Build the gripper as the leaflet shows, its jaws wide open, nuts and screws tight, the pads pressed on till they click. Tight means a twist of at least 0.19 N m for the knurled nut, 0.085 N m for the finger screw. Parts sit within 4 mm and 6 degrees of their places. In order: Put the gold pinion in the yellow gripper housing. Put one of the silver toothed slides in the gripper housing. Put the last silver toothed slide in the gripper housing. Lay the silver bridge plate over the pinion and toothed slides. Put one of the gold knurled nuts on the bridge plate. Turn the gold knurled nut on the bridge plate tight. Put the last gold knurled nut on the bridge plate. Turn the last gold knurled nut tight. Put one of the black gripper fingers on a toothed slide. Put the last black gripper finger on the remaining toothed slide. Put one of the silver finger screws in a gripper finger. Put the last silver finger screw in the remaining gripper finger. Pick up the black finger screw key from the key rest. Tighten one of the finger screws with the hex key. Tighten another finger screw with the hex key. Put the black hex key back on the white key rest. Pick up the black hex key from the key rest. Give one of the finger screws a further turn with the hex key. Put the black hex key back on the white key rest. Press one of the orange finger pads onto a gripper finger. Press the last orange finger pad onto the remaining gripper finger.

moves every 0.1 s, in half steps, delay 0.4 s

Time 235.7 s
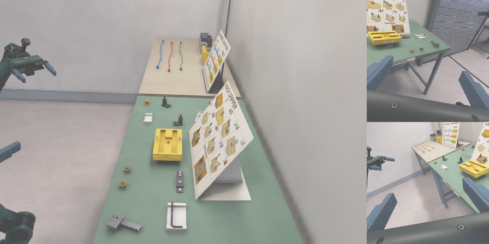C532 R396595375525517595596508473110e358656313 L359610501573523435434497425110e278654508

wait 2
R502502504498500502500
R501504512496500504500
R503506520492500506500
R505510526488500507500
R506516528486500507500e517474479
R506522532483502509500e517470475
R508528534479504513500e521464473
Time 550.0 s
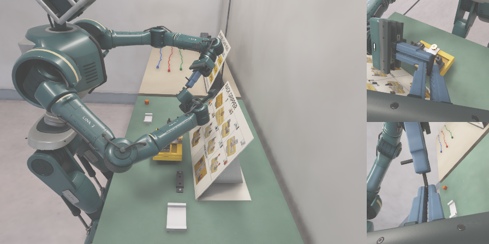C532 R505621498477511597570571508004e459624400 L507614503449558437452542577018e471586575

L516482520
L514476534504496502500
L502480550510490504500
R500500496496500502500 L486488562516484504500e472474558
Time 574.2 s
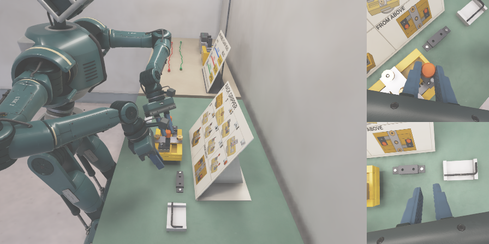C532 R487642410546588508517500402018e408584354 L490644456533583456421499439022e477584554

hold
hold
L498506498502500500500
L498504498
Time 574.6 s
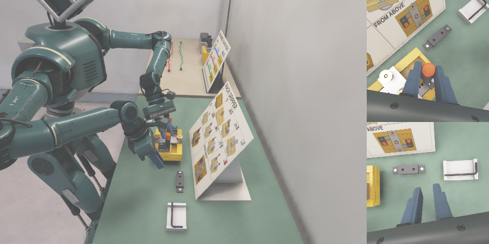C532 R487641410546588508517500402018e408584354 L490646456534583455421499439022e477585554

L498500498
L498496498
hold
hold
L500496498500500500515
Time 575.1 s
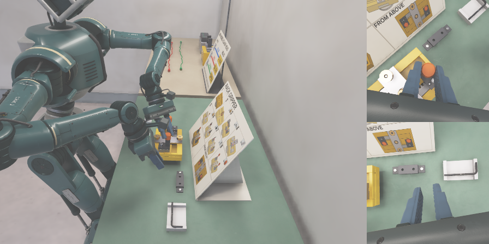C532 R487642410546588508517500401018e408584354 L490646456534583456421500439022e477585553

L500496498500500500512
hold
hold
L500490502
L500470500
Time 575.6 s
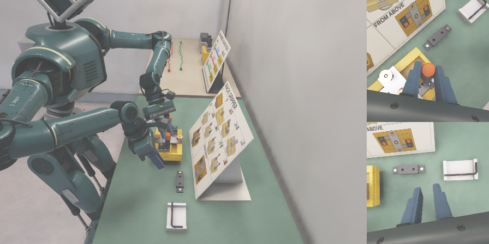C532 R487642410546588508517500402018e408584354 L490645456534583456421500439030e477585553

L498460520500498500500
L496466558502492502500e492468550
Re498500500 L493476588502488504500e485472574
L491484600502486506500
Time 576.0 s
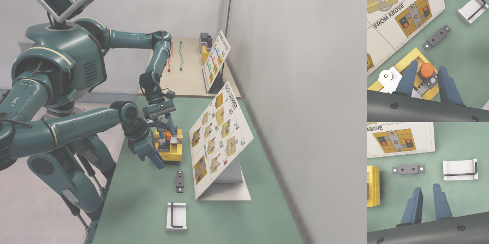C532 R487642410546588508517500401018e408584354 L490643456534583456421500439034e477583553

L491488604504484504500
L491494604504484504500
L491494604502486504500e455490592
L491498604502486504500e447490592
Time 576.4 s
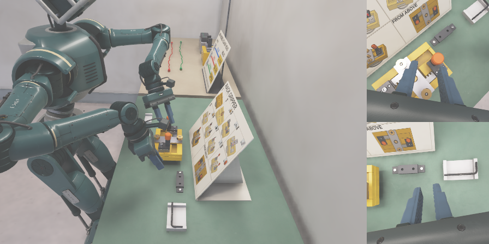C532 R487642410546588508517500402018e408585354 L489637467535584459424499435034e475579563

L489502604504484504500e443496584
L491504604504484504500e435500581
L491504604504486502500
L489508604504486502500
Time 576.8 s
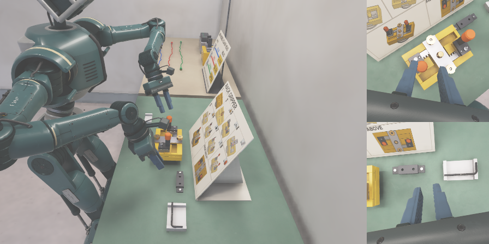C532 R487642410546588508517500402018e408584354 L486635493537586464433498426034e464576589

L491512604502484502500
L491516600502484502500
L491520586502488502500
L494520562502492502500
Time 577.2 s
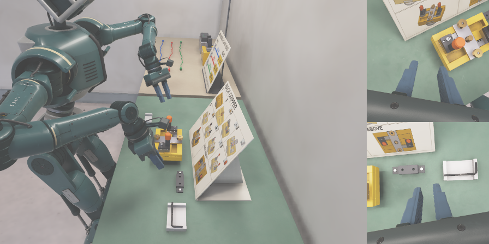C532 R487642410546588508517500402018e408584354 L485635513539587470440499420034e452577603

L498514536502494500500
L500506516
hold
hold
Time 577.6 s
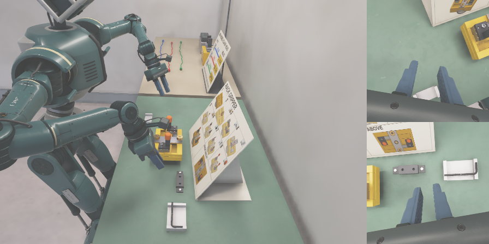C532 R487642410546588508517500402018e408584354 L483639534541588475450499414034e432581616

hold
hold
hold
hold
